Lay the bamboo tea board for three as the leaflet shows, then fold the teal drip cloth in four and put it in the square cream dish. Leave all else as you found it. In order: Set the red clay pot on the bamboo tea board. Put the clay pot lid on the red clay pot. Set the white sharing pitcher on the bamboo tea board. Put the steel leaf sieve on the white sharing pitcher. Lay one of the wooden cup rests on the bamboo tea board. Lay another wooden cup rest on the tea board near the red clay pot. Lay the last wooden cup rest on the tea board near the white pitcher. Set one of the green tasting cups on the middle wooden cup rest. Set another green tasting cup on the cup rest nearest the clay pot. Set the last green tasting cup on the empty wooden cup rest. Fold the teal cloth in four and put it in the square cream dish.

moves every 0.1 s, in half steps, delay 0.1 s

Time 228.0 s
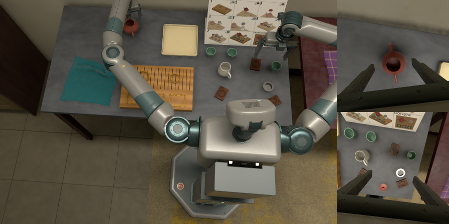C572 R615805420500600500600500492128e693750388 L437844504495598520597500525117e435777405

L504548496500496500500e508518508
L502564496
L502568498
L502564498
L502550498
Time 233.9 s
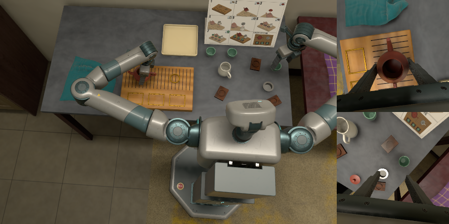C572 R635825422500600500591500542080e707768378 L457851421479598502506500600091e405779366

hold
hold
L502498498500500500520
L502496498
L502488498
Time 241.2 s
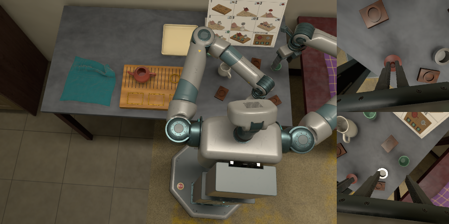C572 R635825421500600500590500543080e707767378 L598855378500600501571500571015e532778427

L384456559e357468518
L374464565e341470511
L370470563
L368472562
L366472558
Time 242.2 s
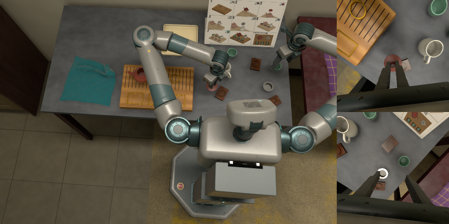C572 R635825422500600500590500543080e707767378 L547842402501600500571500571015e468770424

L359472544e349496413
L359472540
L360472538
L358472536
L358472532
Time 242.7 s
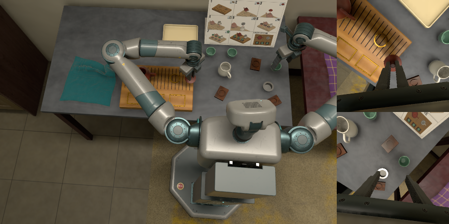C572 R635825421500600500590500543080e707767378 L516836412501600500571499571015e432770402

L356472530e400510390
L356472526e408512388
L356472524e418512389
L357474520e430518394
L357474518e442514398
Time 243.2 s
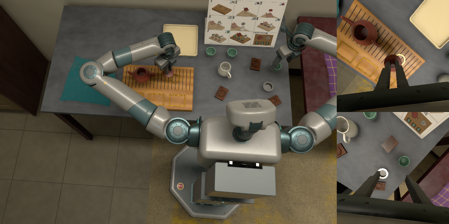C572 R635825422500600500590500543080e707767378 L487830417501600500571499571015e412773378

L357476516
L363488514
L375502513
L405520508
L442530505
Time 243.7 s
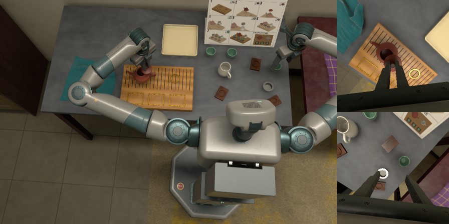C572 R635825421500600500590500543080e707767378 L463829420501600500571499571015e404776362

L472524500502500504500
L490514499
hold
hold
hold
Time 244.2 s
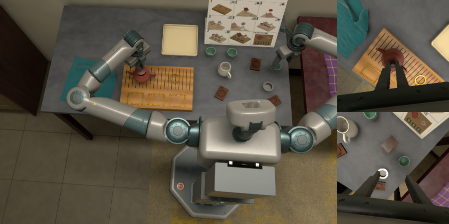C572 R635825422500600500590500543080e707767378 L457833421499600501571500571015e402779358

hold
hold
L504496498
L506496498
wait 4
L500508494500498498500
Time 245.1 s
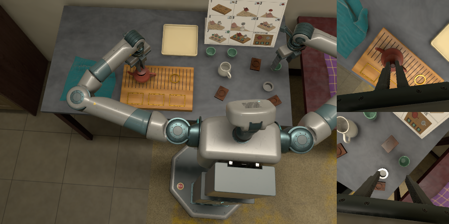C572 R635825422500600500590500543080e707767378 L458832421499600501571500571015e402779358

L498518492
L498524492
L500524496
hold
hold
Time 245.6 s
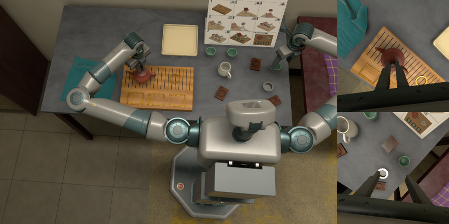C572 R635825422500600500590500543080e707767378 L458837420500600500570500571015e402780357

L500500498
L500500498500500500500
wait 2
L500498498500500500520
L500496498
L500488498
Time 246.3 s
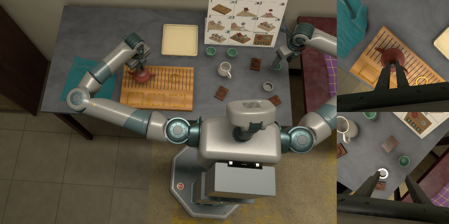C572 R635825422500600500590500543080e707767378 L458837420500600500570500571029e402780357

L504478498
L520464499500502500500
L542456502500504500500
L580462505500506500500
L610476508500508500500e541470591
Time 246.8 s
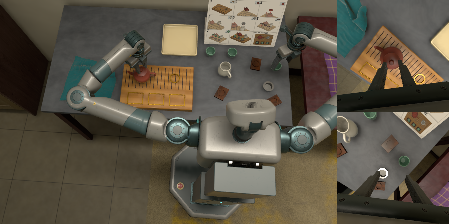C572 R635825421500600500590500543080e707767378 L461832421500600500571500571035e403778361

L634494510500510500500
L644504510500512500540
L648512511500512500540
L646516508500512500540e581482621
L648518511500512498500e591484620
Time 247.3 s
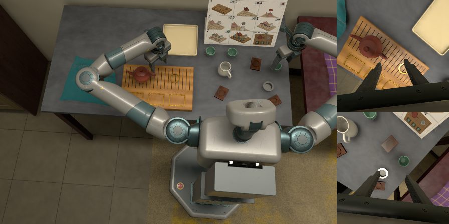C572 R635825422500600500590500543080e707767378 L485831423500600500575500566075e413774379

L648518511500512498500e599484616
L648518511500512498500
L646518511500512498500
L646518511500512498500
L646518511500512498500
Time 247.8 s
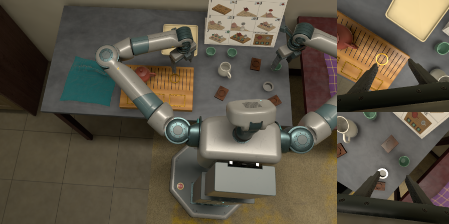C572 R635825422500600500590500543080e707767378 L514835426499600500580501560095e433771403

L648518511500512498500e631500586
L648518511500512498500
L646518511502512498500
L644516510502512498500
L638516510502510498500
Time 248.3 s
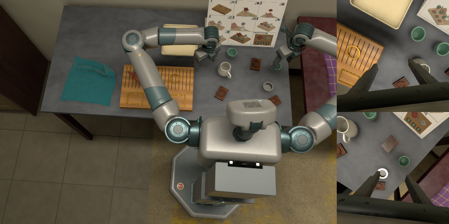C572 R635825422500600500590500543080e707767378 L544839428500600499585501553095e459771420

L628516509500510498500
L604512508500508498500e603508528
L576508504e577500517
L544504503502504498500e546500509
hold
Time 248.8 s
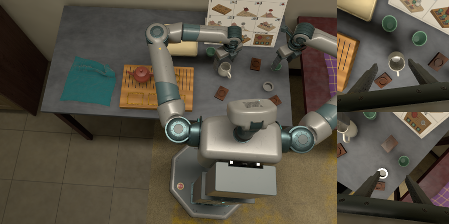C572 R635825422500600500590500543080e707767378 L568842431500600499588501547095e483772428

hold
hold
L498498498500500500500
hold
L496506496
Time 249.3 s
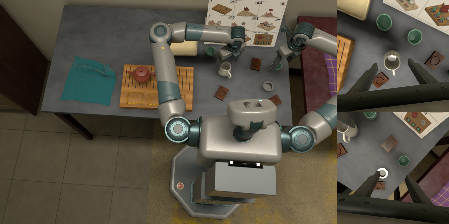C572 R635825422500600500590500543080e707767378 L571842431500600500589500546095e486772429

L494520496500498500500
L494542496500496500500
L496562496
L498574496
L498576496
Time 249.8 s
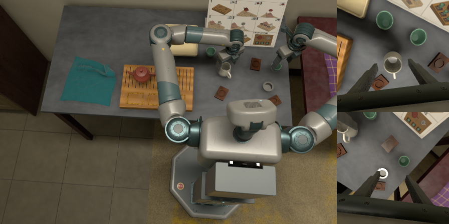C572 R635825422500600500590500543080e707767378 L570851430500600500588500548095e486778429

L498566498
L498548498
L498530498
hold
L498506498
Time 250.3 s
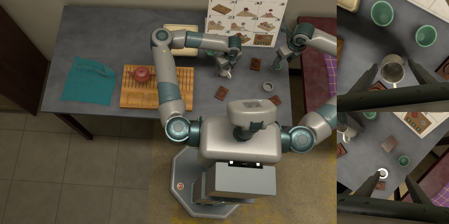C572 R635825422500600500590500543080e707767378 L570861430500600500588500548095e486784429

hold
L498500498500500500496
hold
hold
hold
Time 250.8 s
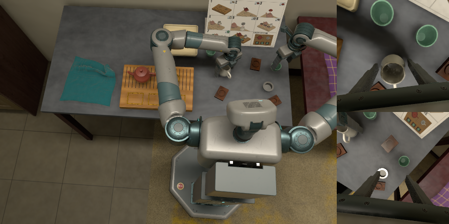C572 R635825422500600500590500543080e707767378 L570861430500600500588500548091e486784429

L498498498500500500464
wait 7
L496498500
hold
hold
L496498498
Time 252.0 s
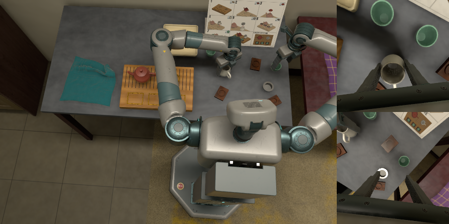C572 R635825422500600500590500543080e707767378 L570861430500600500588500548068e486784429

hold
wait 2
R494512492502496500500 L492480498500498500500
R491528483506490502500 L480462495500492500500
R488552469510482505500 L454446491500482500500
R484570459514476507500 L425442484500470500500
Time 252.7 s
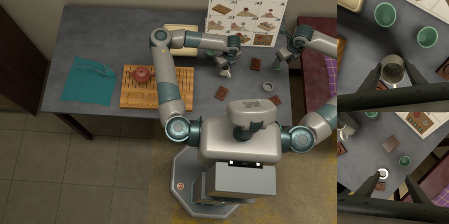C572 R634829420499600502588500547080e709770377 L567857430500600500586500551068e483782429

R479586451515470511500e532550462 L401450480500458500500e401464474
R477596447517466513500 L387458477500452500500
R477596447517466513500 L381468477500450500500
R479588449515468513500 L381474475498450500500
R482568459511474511500 L379478475498450500500
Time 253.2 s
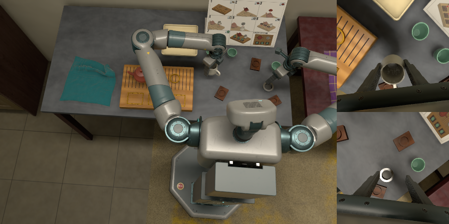C572 R630848410490599512576500565080e715781369 L546849426500600500566500575068e461776422

R486548471508482506500 L379478475498450502500
R491528481504490504500 L379480475500450502500
L379480475500448502500e392490428
L379482475500448500500e395494420
L381484477498450500500e397496414
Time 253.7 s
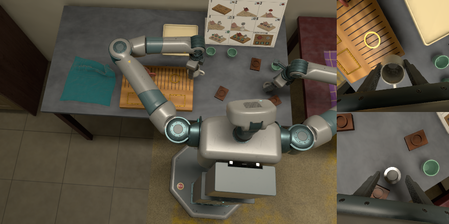C572 R629854406485598514570500571080e717785365 L522845421500600500535500594068e438774408

L387496477498452500500e407504414
L395508478498456502500
L421520483500466502500
L447528487500478502500
L472524492500488500500
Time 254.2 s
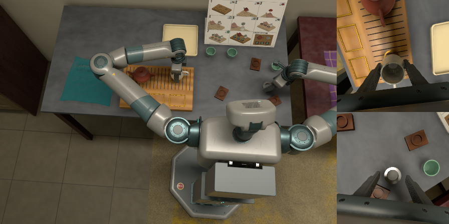C572 R629854406485598514570500571080e717785365 L504846418500600499509501600068e423776394

hold
hold
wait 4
L502498500
hold
hold
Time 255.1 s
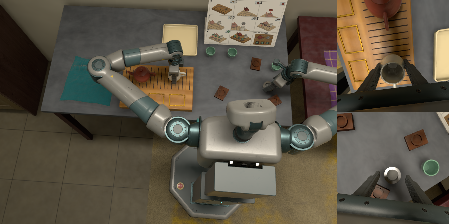C572 R629854406485598514570500571080e717785365 L501849418500600499506501600068e421778391

L502498498
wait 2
R498514500 L500506498502500500500
R496530500502498500500 L502512498
R496538500 L502518496
R498534500 L502516496
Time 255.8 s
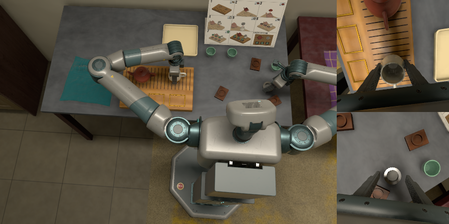C572 R628857406485598515570500571080e717787365 L502851418500600500506500600068e421779392

R500522498 L500512498
hold
hold
R500500498500500500496
hold
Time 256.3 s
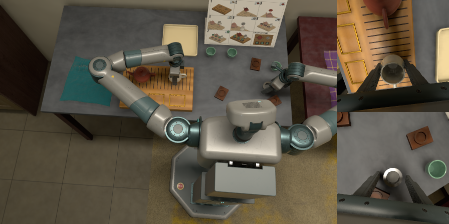C572 R628861406485598515570500572079e717789365 L502852418500600500506500600068e421780392

R500498500500500500468
hold
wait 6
R498498498
hold
hold
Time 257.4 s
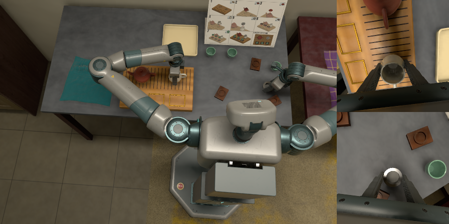C572 R628861407485598515570500572056e717789365 L502852418500600500506500600068e421780392

R488484499 L500500498500500502520
R474468500 L500498498
R444456505500498500500e460474564 L500490498
R413452507500494500500 L498480498
R385454507500492500500 L498458498
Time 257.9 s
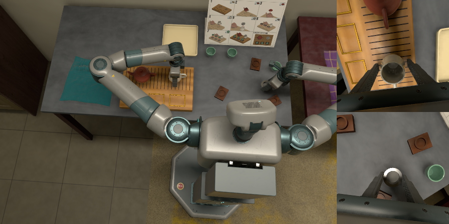C572 R621856407485598515569500572056e712786373 L502851417499600499506501600088e422779392

R369458508500492500500 L498440498
R361460508500492500500 L500422498e498460496
R359462508500492500500 L502414504500502500500e502452498
R357460510500492500500 L507422524500508500500e512458509
R357462510500492500500 L513438551500514500500
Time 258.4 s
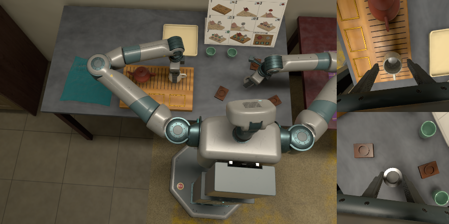C572 R597848409485598514565499576056e694782394 L502839418500600500506500600088e421773392

R357462510500492502500 L521462583500522500500
R359462510502490502500e359472574 L526482610500530500492
R359462510502490502500e364466562 L529498624502534500500
R359462508502492502500 L530506630502534500500
R359462508502492502500 L532512630502534500500
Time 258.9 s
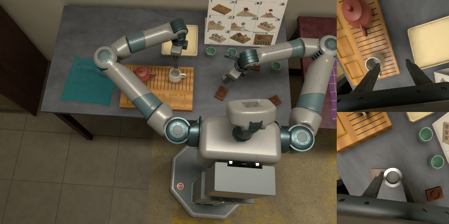C572 R565840412484598513560499580056e660774414 L507834440500600499526501597080e431770402

R359462508500492502500 L532516630502534500500e572512562
R361462510500492502500 L531516624504534500500e573510558
R361462510500492502500 L527516614504532500500e567508550
R361462508502490502500 L523512591504524500500
R359462508502490502500 L516508567504518500500
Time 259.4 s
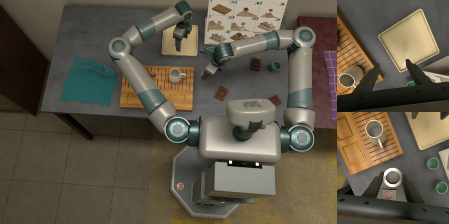C572 R537833415483598511555500583056e632769420 L512837464500600499546501589080e445772412

R359462508502492502500 L510504539
R359466508502492502500
R365478508502492502500
R377494509502492502500
R409512507
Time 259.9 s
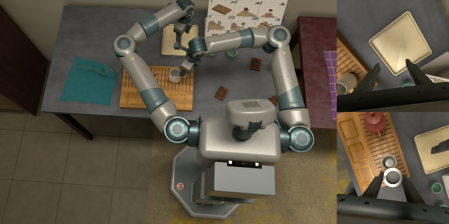C572 R509828417483598510550500586056e605767418 L513838469500600500550500586080e448772414

R444524505 L502498498500500500500
R474522502
hold
hold
hold
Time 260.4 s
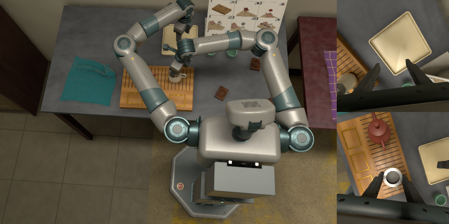C572 R501831417482598511549500587056e598769417 L513838469500600500550500586080e448772414

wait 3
R504498496
hold
hold
R504498498
hold
hold
R504506500
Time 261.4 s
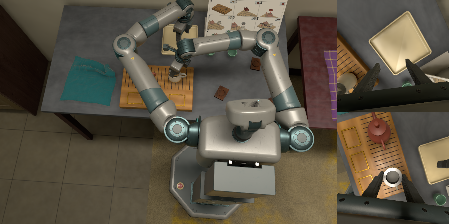C572 R501832417482598511549500587056e598769417 L513838469500600500550500586080e448773414

R504512502
R504518502e502510502
R504518500e502510502
R502518498e496506500
R502516498e498514502
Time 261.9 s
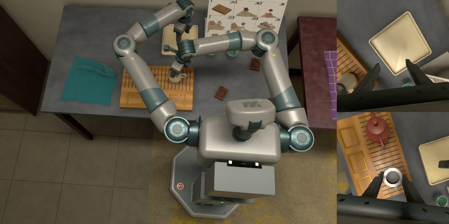C572 R502835418482598511549500587056e599770417 L513838469500600500550500586080e448772414

R502512498e496508500
Re498506500 L502496498
hold
hold
hold
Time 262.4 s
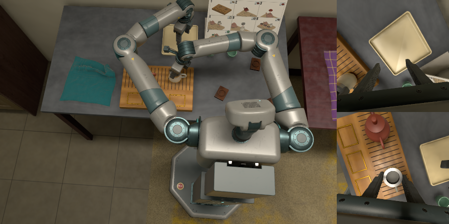C572 R502837418482598511549500587056e599771417 L513838469500600500550500586080e448773414

hold
R502498498500500500516
R502496498
R502488498
R504476496500498500500
R518464493500496500500
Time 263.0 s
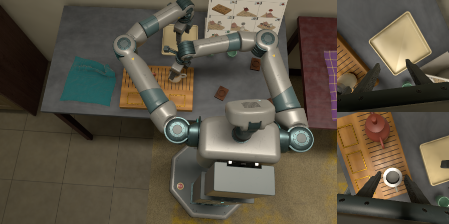C572 R502836418482598511549500587072e599771417 L513838469500600500550500586080e448773414

R541458488502490500500
R575468480502484502500
R608484472502478504500
R628504467502472506500
R638518464502470506503 L504498496500500500515
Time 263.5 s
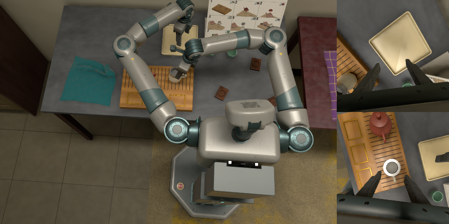C572 R514830415479597510541499591072e615769420 L513838469500600500550500586080e448773414

R640526462502470506500 L513502483498500498500
R642528462500470504500e655534493 L526506463496500496500
R642530462500470504500 L546514437494500492500
R642530462500468504500 L563520414495500488500
R643532460500468506500 L578526396493500486500
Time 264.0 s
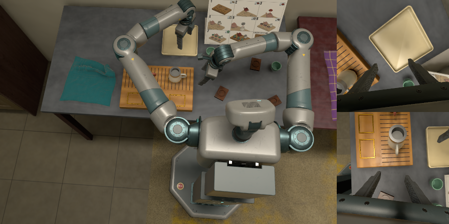C572 R542835408473596506521499598075e646776418 L518839463503600498550500586095e447774414

R642530462500470506500 L585528387491500483500e500520502
R642530462500470506500 L589528381489500483500
R642530462500470504500 L589528379489500483500
R643530460500470504500 L589530377487500481500
R641530460500470504500 L591528377487500481500
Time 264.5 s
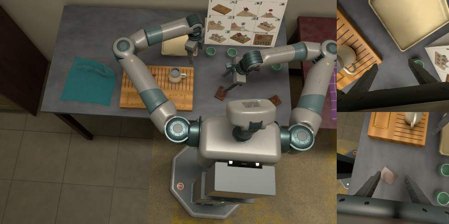C572 R567841402468595501502499600075e673783409 L533845443512599494550499587095e446778414

R640528462498470506500 L591528377487502481500
R640530462498470506500e640528372 L589528379489500481500
R640530462498470506500e632522361 L589528379489500481500
R641530460500468504500e616514359 L587528381489500481500
R641530460500468504500e609512350 L583526385489500483500
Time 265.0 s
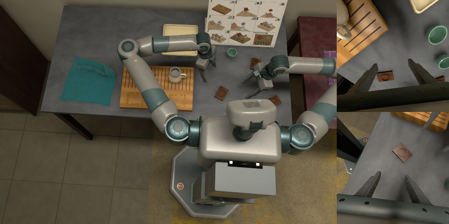C572 R596847395465593493481500598075e703790385 L551851419524596486550500587095e451785417

R640528462498470504500e591506353 L576524394491502483500
R634526464498472504500 L561518413493500488500
R624524465498472504500 L546514435495500490500
R600520472498478504500 L526508461496500494500
R573514478498482502500
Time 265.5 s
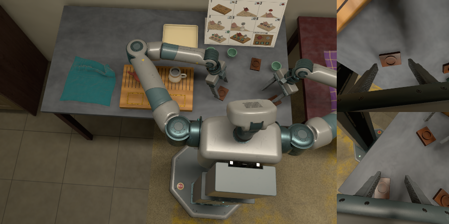C572 R624853388464592485461500592075e722792356 L566855400533592481550499587095e459792421

R541508486
hold
hold
hold
hold
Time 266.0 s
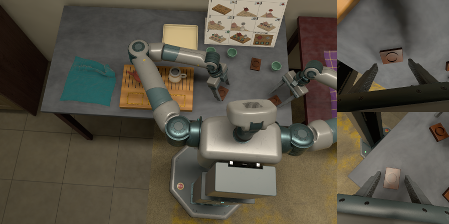C572 R633856385464591481454500589075e725791346 L567856397535592480550500586095e460794421

hold
R498498500
R496498500 L496498500
R494498500
hold
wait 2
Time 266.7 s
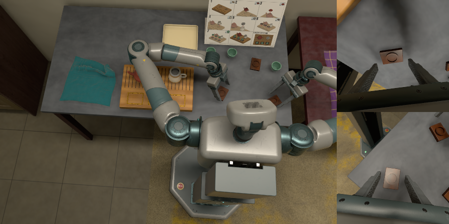C572 R633856385464591481454500589075e725791347 L567856397535592480550500586095e460794421

hold
L498514498
L498530498498500498500e496518496
L498538496
L498534498
L498522498
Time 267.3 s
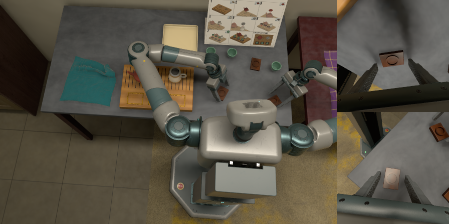C572 R633856385464591481454500589075e725792347 L567861397535591479550500586095e459797420

hold
hold
L498500498500500500496
hold
hold
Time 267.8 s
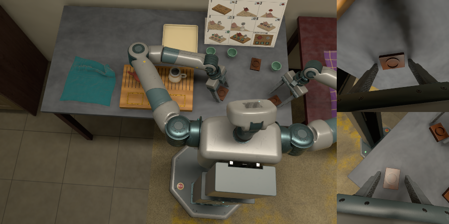C572 R633856385464591481454500589075e725792347 L567863397535591479550500586091e459798420

hold
L498498498500500500468
hold
hold
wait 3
L494480498
